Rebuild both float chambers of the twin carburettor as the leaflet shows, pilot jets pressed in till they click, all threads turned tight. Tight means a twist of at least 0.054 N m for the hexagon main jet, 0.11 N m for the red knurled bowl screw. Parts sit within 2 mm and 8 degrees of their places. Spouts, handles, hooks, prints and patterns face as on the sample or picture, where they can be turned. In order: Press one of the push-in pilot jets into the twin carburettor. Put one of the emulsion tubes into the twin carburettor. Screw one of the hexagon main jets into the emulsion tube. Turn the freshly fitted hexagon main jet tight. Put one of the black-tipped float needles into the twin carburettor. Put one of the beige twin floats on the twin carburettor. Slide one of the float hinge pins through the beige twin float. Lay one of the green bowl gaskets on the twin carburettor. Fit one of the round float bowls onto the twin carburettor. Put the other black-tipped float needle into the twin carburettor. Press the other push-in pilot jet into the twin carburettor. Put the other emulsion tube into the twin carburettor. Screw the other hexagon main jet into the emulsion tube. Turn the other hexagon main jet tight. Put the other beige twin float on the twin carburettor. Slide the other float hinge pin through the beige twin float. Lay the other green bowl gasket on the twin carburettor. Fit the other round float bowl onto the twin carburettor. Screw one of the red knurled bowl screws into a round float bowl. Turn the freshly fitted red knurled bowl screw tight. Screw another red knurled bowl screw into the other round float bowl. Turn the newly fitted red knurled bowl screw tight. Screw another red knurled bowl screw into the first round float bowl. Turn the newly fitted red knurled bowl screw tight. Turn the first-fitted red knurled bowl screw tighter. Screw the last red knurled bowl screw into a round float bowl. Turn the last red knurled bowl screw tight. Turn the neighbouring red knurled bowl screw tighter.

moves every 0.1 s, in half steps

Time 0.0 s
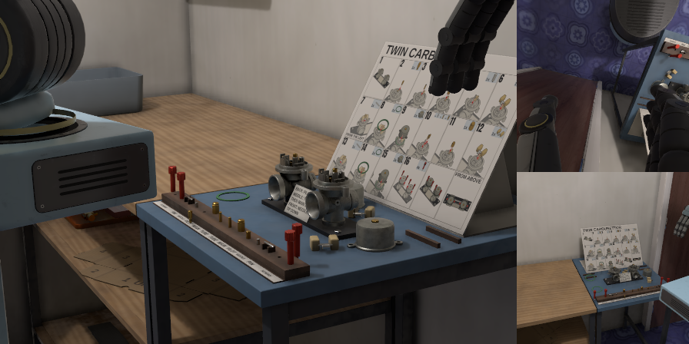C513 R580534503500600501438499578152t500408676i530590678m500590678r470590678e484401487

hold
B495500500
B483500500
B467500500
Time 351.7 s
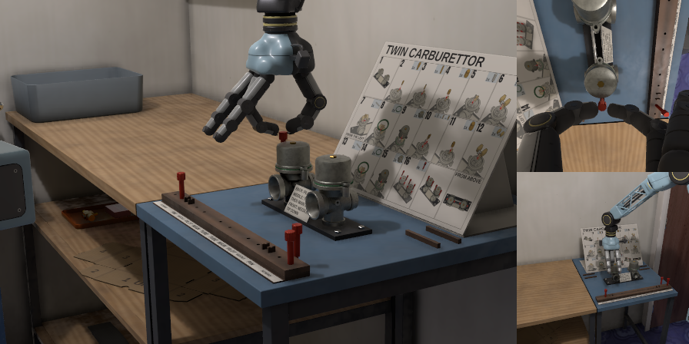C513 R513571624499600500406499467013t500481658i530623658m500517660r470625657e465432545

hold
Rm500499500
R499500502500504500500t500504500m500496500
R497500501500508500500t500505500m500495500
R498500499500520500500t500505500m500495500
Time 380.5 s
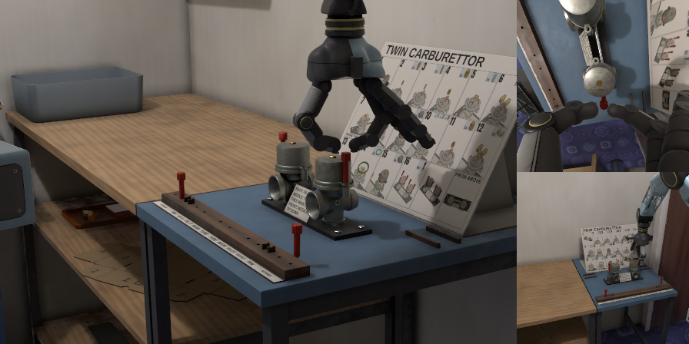C513 R537570579499600499595501530013t500481658i530623658m500517660r470624657e448430555

R501500498502398501500e527480462
R501500498502398501500
R498500499500396500500
R500498500500394500500
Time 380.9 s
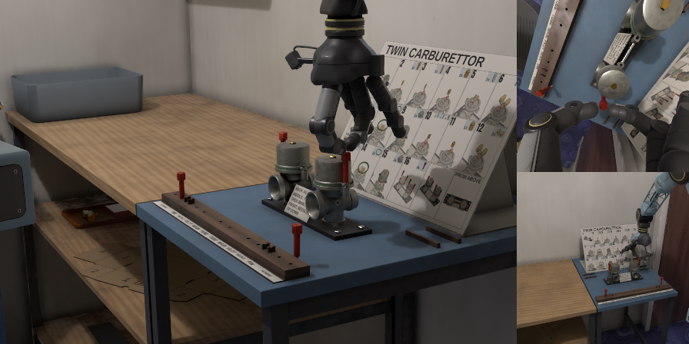C513 R537570579499600500551501586013t500481658i530625657m500517660r470624657e453426547

R501498498500394500500
R502500501500394500500e529488463
R500500500500394500500
R498500499500394500500
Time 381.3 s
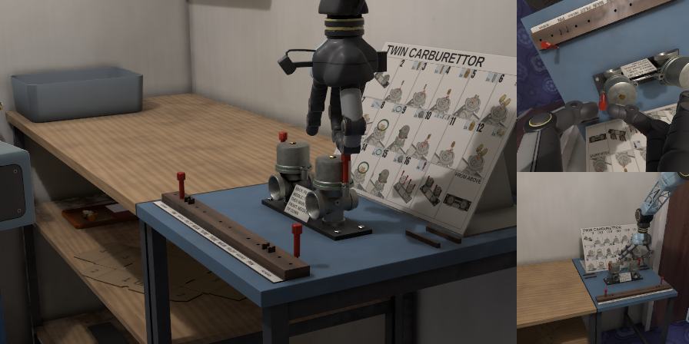C513 R537570579499600500489500599013t500481658i530625657m500517660r470624657e459424540

R500500500502394501500
R500498500502394501500e529494463
R500500500500394500500
R498500499500394500500
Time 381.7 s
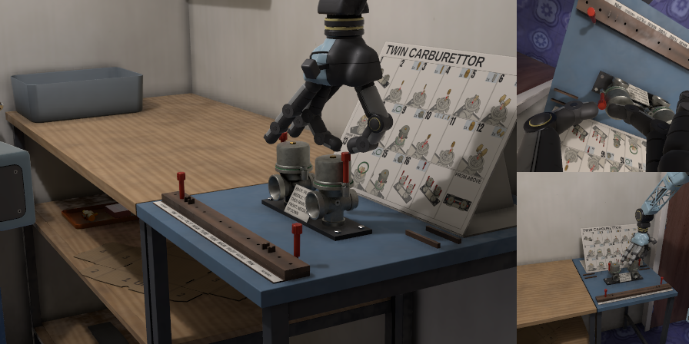C513 R537570579500600500419500558013t500481658i530625657m500517660r470624657e465422532

R500502500500394500500
R503506499500394500500
R500508500500412500500e526504477
R500506500500452500500
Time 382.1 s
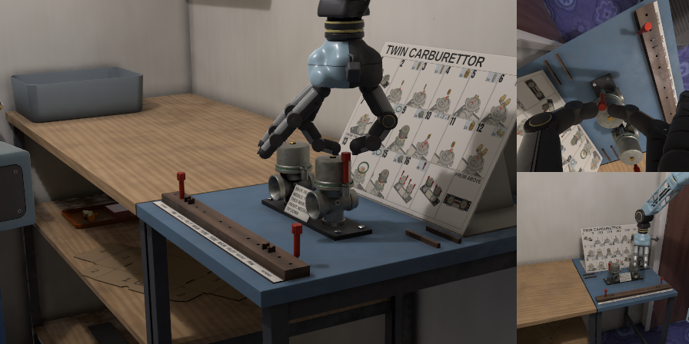C513 R537571579499600500400499496013t500481658i530625657m500517660r470624657e471422525

hold
R500500500500500500500
R500500500
Rt500501500m500499500
R498500499500504500500t500505500m500495500
